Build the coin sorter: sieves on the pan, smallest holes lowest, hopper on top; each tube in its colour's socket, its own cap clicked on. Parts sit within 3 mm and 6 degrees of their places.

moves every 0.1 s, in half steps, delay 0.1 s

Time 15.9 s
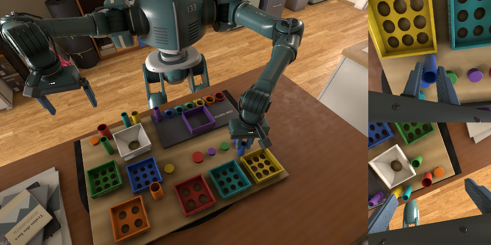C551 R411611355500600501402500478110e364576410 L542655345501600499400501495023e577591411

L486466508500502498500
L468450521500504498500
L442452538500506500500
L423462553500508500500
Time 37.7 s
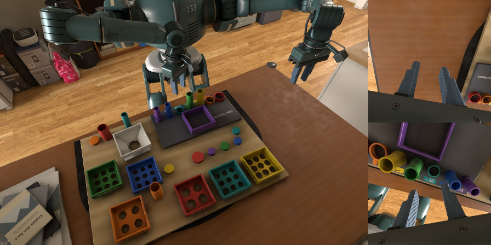C551 R481635397500600501442501419038e406563385 L593625394501600499405501469033e613585464

R394508467500516502500
R393510465500516502500e388526545
R395508465500516500500e397528555
R395508465500516502500
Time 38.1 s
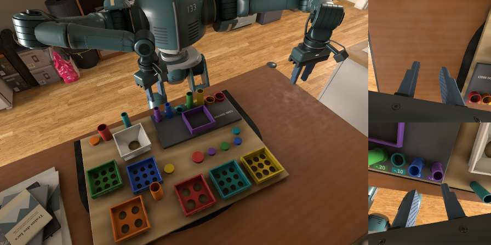C551 R459637390500600501433501426038e382569394 L593625394501600499405501469033e613585464

R398512466500516502500
R398518466500516502500
R414528472500512502500
R442540482500508502500
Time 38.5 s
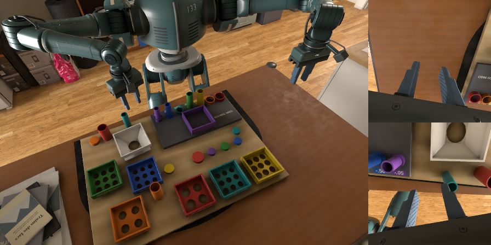C551 R438640383500600501425501434038e365579407 L593625394501600499405501469033e613585464

R472538489
R491520494
hold
R500500500
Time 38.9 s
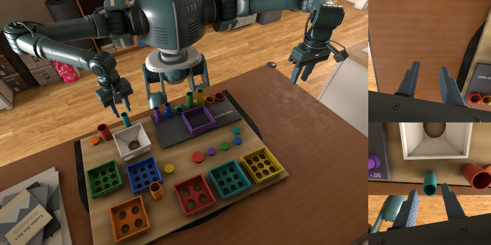C551 R432646381500600501423500436038e363582408 L593625394501600499405501469033e613585464

hold
R500504500500500500496
R500510500
R500520500500502500500
R500530502e505504495
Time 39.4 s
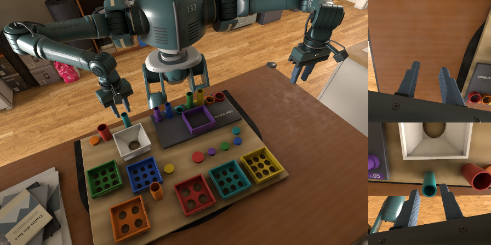C551 R432647381500600501423500436034e363582408 L593625394501600499405501469033e613585464

R502532500e503500494
R502524500
R500514500
hold
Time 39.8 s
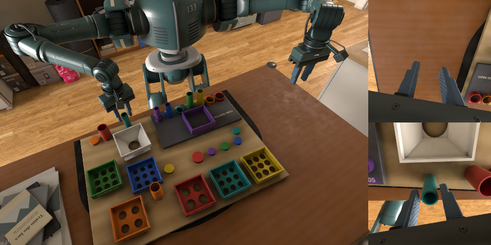C551 R432653382499600501423500436034e364583407 L593625394501600499405501469033e613585464

hold
hold
R500500500500500500466
hold
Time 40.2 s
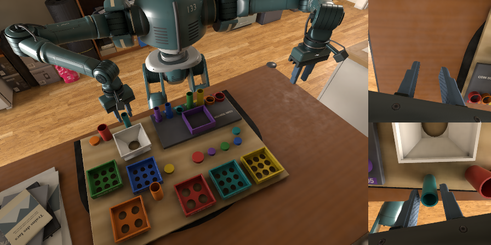C551 R432653382499600501423500436031e364583407 L593625394501600499405501469033e613585464

hold
hold
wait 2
R504486501
R508460501500498500500
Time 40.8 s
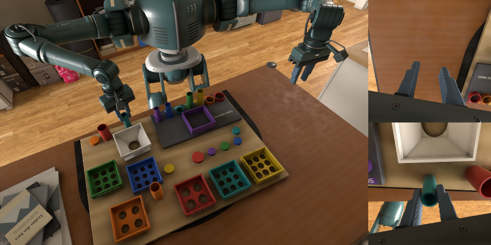C551 R432653382499600501423500436024e364583407 L593625394501600499405501469033e613585464

R523434506500494500500
R547422512500490500500
R570424519500486500500e552444460
R587436524502482500500e568438451
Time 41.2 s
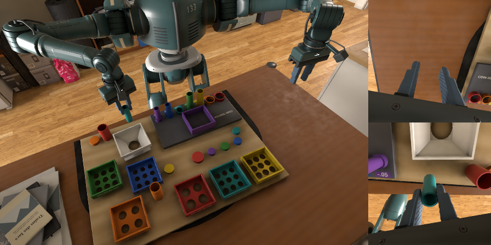C551 R439640383499600500426500433024e369575403 L593625394501600499405501469033e613585464

R597448527500480500500e578440449
R599456528500478498500e586448452
R600460530500478498500
R601462528500478498500
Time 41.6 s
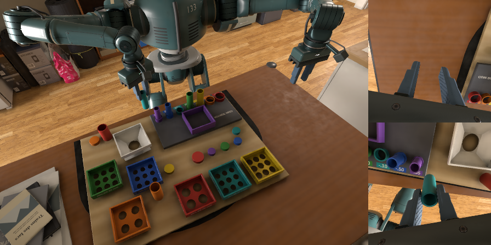C551 R458629389499600501437500422024e387564393 L593625394501600499405501469033e613585464

R603476529500478500500
R601500528500478500500e605478468
R585536525500482498500e594496472
R556574516500488498500e568520472
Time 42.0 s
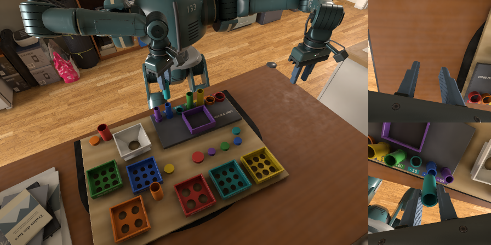C551 R479626395499600500450499413024e409559386 L593625394501600499405501469033e613585464

R527590507500494498500e543536473
R508584501e526536480
R500556500500498500500
R500526500
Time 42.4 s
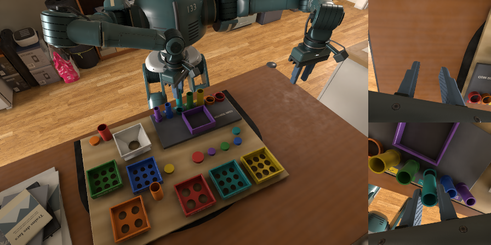C551 R485641396499600501453500412024e415564382 L593625394501600499405501469033e613585464

R500506500500500500500
hold
hold
R498502500
R498506500
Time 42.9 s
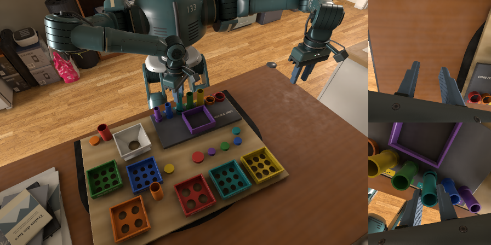C551 R485644396499600501454500411024e416566381 L593625394501600499405501469033e613585464

R498512500
R500520500
R500526500
R500532500
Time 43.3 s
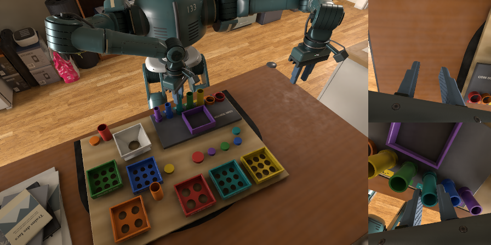C551 R485646396499600500454500411024e416567381 L593625394501600499405501469033e613585464

R498530500
R498522500
hold
hold
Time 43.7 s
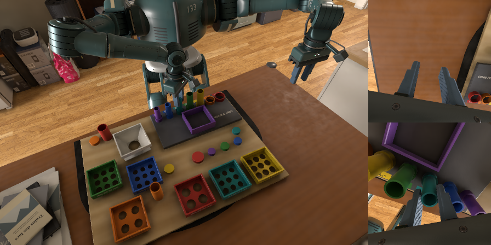C551 R485650396499600500454500411024e417569380 L593625394501600499405501469033e613585464

R498508500
R498504500
R498502500
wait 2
R500502500500500500522
hold
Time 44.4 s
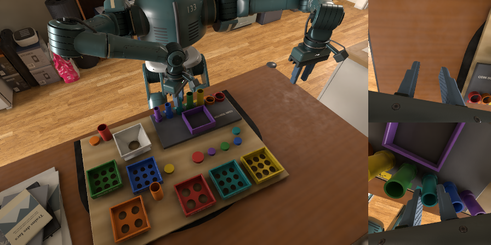C551 R485650396499600500454500411026e416569380 L593625394501600499405501469033e613585464

hold
hold
hold
hold
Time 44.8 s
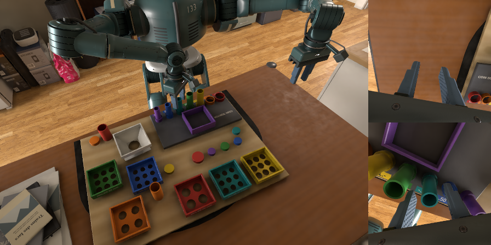C551 R485650396499600500454500411046e416569380 L593625394501600499405501469033e613585464

R498488500
R498464500
R483444493500506500500e471470517
R458438482500514500500e443468524
R432454474500522500500e418482528
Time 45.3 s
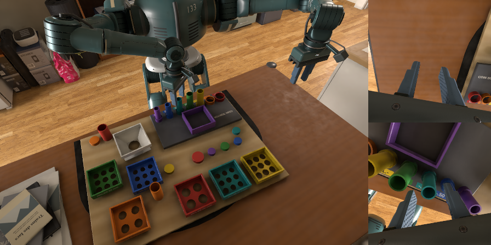C551 R483644396499600500452500412046e414566382 L593625394501600499405501469033e613585464

R414484468500526500500e405502530
R405506465502530500500e401518533
R403514462500530500500e402528537
R403516460500530502500e407528542
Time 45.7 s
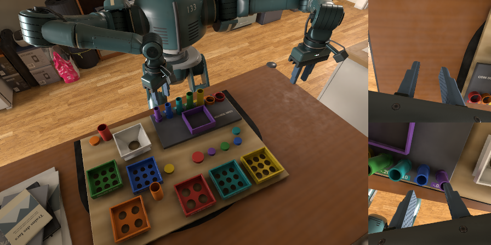C551 R467639390500600501438501422046e395565388 L593625394501600499405501469033e613585464

R403516462500530502500e412530547
R403514462500530502500e418532552
R403514462500532500500e423536557
R403516462500532500500e431540559
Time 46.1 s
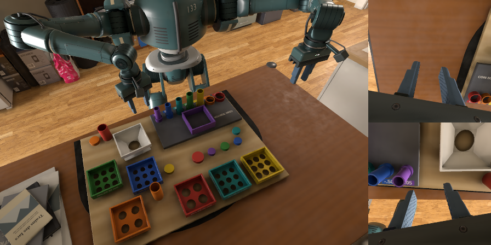C551 R447642382500600501422501437046e376572398 L593625394501600499405501469033e613585464

R403514462500530502500e439538558
R403514462500530502500e449534556
R405516463500530502500
R417518467500526502500
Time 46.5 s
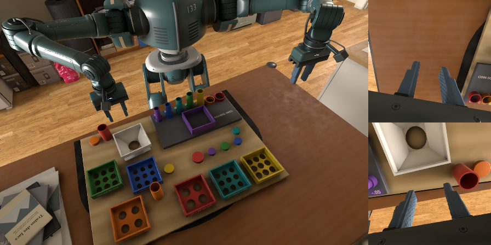C551 R425645373501600501409501458046e360582413 L593625394501600499405501469033e613585464

R436522474500520502500
R460518485500512500500e487526518
R483510493500506500500
hold
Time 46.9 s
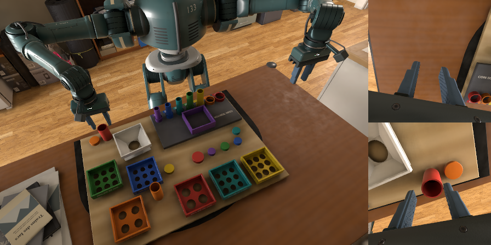C551 R413649369501600502405501470046e357587417 L593625394501600499405501469033e613585464

hold
hold
hold
R502508500
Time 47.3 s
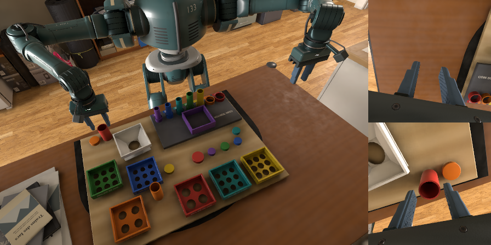C551 R413649369500600501404501471046e357587417 L593625394501600499405501469033e613585464

R502516500
R502526502
R500530500
R500528500
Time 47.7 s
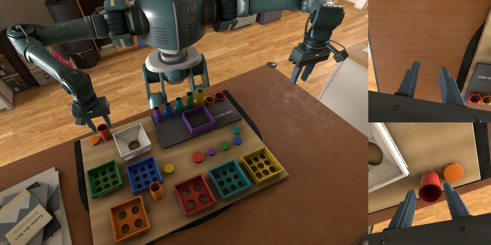C551 R413654369500600501404501471046e357588417 L593625394501600499405501469033e613585464

R500520500
hold
R500504500
hold
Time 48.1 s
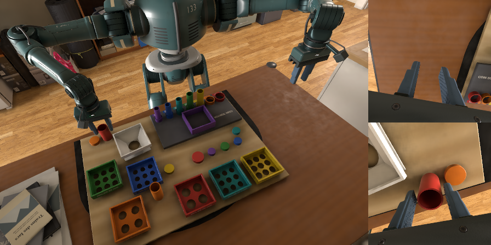C551 R413656369500600501404501471046e357588416 L593625394501600499405501469033e613585464

R500500500
R500498500498500500460
R500498500498500500460
R500500500500500500460
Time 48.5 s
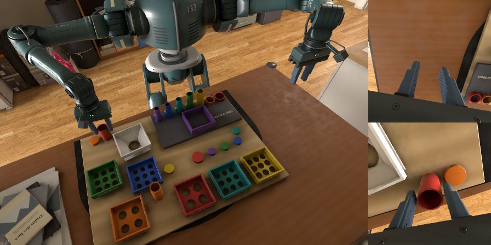C551 R413656369500600501404501471040e357588416 L593625394501600499405501469033e613585464

R500500500500500500463
R500496500
R500474500
R504444501
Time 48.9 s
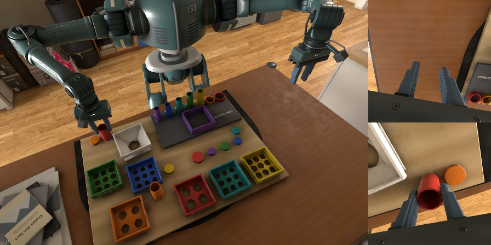C551 R413654369500600500404501471036e357588417 L593625394501600499405501469033e613585464

R517418507
R532406514
R557416522e521456475
R578438530e534452459
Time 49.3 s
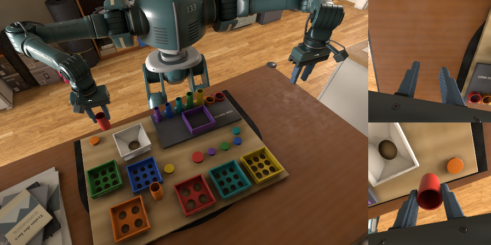C551 R420637372500600500404500470036e359583415 L593625394501600499405501469033e613585464

R595460537e544452449
R602480543e553454444
R604490543e563452442
R604492541e571456442
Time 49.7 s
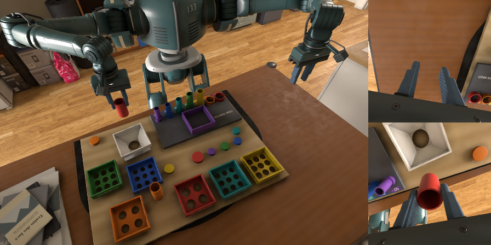C551 R440631380499600500404499470036e370572404 L593625394501600499405501469033e613585464

R604494541e581456443
R606494541e589458447
R606494543e596460452
R604494541e603466457
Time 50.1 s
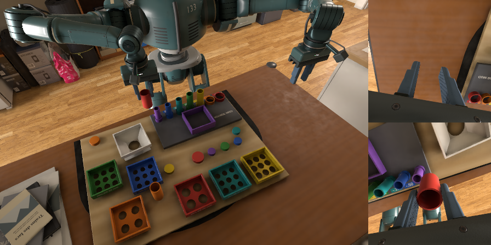C551 R459630387499600500404499470036e383565395 L593625394501600499405501469033e613585464

R606492541e608466464
R606492541e610470473
R606494543502500498500e613476482
R604494541e612480489
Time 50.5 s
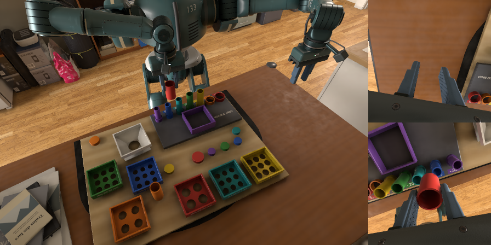C551 R483628397499600500404499471036e411557387 L593625394501600499405501469033e613585464

R604494541
R606492541
R602494541
R604496541e608496519
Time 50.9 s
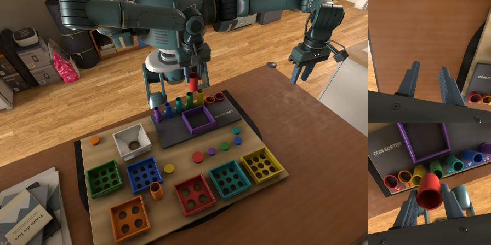C551 R505627405499600501404499471036e435555387 L593625394501600499405501469033e613585464

R602512541e608504523
R597530538e601516524
R576560530
R551582519
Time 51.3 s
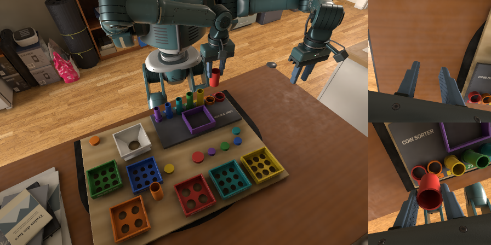C551 R524633413499600501404499471036e456558391 L593625394501600499405501469033e613585464

R527582511
R511568504
R502538500
hold
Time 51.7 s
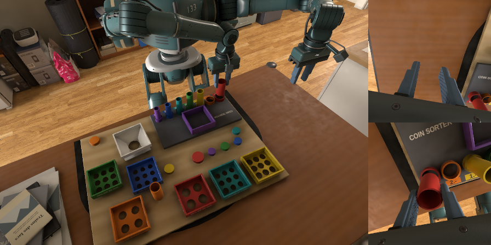C551 R528647415499600501404500471036e462565391 L593625394501600499405501469033e613585464

hold
R500500498
hold
R498504500
R498508500
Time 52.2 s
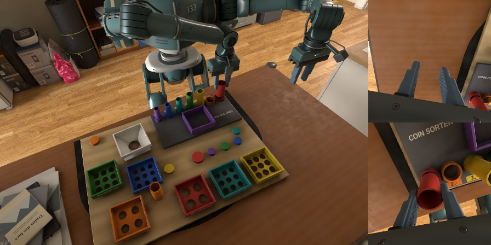C551 R528647415499600501404500471036e462565391 L593625394501600499405501469033e613585464

R498514500
R500520500
R500526500
R500532500
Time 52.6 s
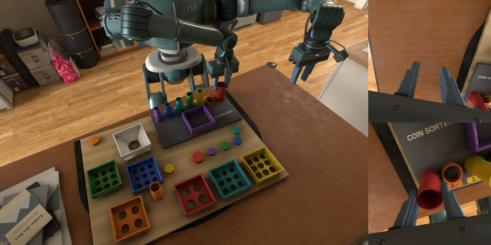C551 R528649415500600501404500471036e463567391 L593625394501600499405501469033e613585464

R498532500
R498524500
hold
R500514500
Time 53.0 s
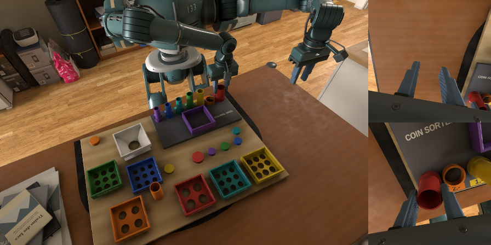C551 R528653415500600501404500471036e464568390 L593625394501600499405501469033e613585464

R500508500
R500504500
hold
hold
R500504500500498500510
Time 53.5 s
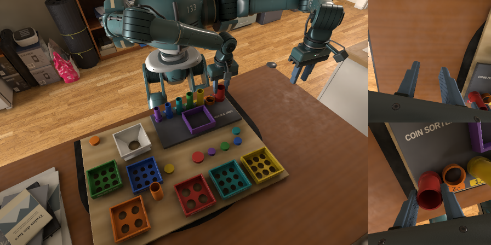C551 R528653415500600501404500471036e464568391 L593625394501600499405501469033e613585464

hold
hold
hold
R498484498e497486504
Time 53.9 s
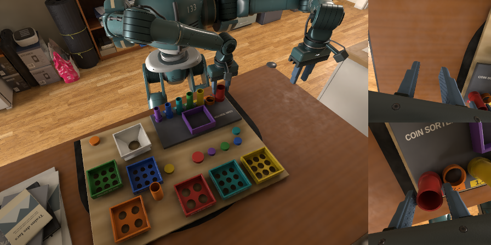C551 R528653415500600500405500470046e464568391 L593625394501600499405501469033e613585464

R499456496
R491430484500504500500
R480418464500508500500
R467428437500512500500
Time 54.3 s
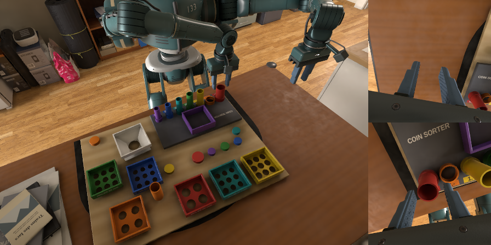C551 R526641411500600500404500473046e458562390 L593625394501600499405501469033e613585464

R454456417500514500500
R446482403500516500500
R445502401500518502500e435504478
R445510399500518502500e440508481
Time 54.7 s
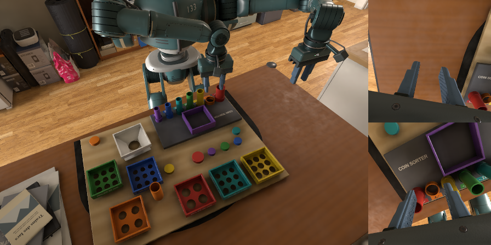C551 R515635393500600501401500484046e444561385 L593625394501600499405501469033e613585464

R445512401500518500500e442512482
R443512400500518500500
R443512398498518500500
R443512398498518502500
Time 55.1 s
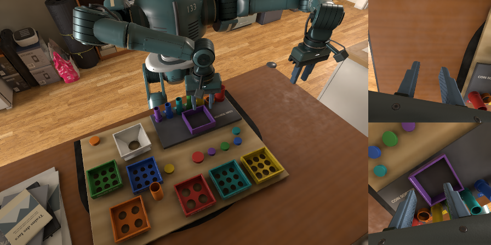C551 R504638372500600501400500497046e432564382 L593625394501600499405501469033e613585464

R443512398500518502500
R443512398500518500500
R445512399500518500500
R443512398498518500500
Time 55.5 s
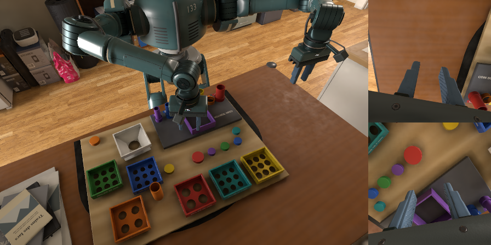C551 R492640351500600501400500509046e425570379 L593625394501600499405501469033e613585464

R443512398498518500500e491520494
R445512401498518500500
R445510401500518502500
R445512401500518502500
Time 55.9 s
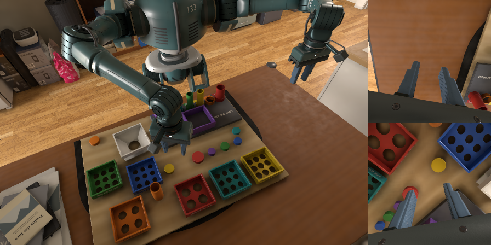C551 R480642330500600501403500523046e424575378 L593625394501600499405501469033e613585464

R447514401498518500500
R451516410498516500500
R462518428500512502500
R476516453500508502500
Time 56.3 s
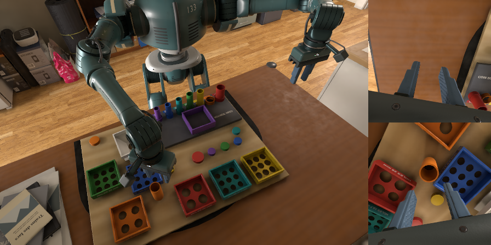C551 R470646312500600501406500533046e433585376 L593625394501600499405501469033e613585464

hold
R499502494498500500500
hold
hold
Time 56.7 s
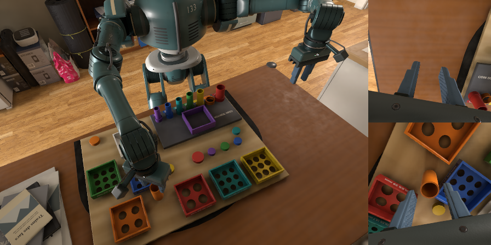C551 R469647309500600501406500535046e437588376 L593625394501600499405501469033e613585464

R502506502500500500496
R502514502
R502528502
R502536500
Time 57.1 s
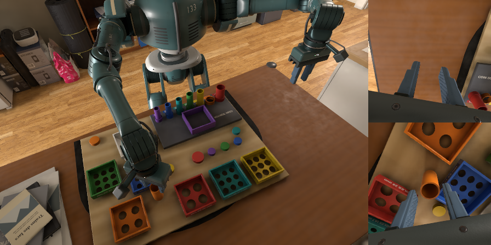C551 R469650309500600501406500535042e436589376 L593625394501600499405501469033e613585464

R500532500
R500520500
R500510500
hold
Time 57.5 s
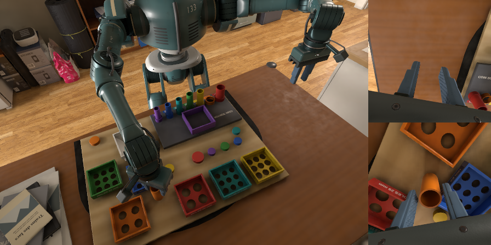C551 R469654309500600501406500535042e436591376 L593625394501600499405501469033e613585464

hold
hold
R500498500500500498460
R500500500500500498460
R500500500500500500460
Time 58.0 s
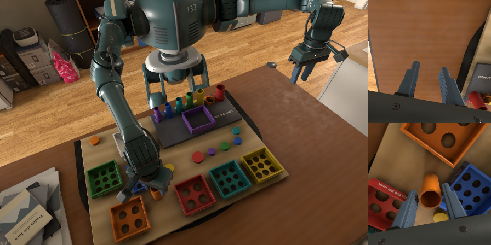C551 R469654309501600501406501535033e436591376 L593625394501600499405501469033e613585464

R500500500
hold
hold
R500486500
R500458500
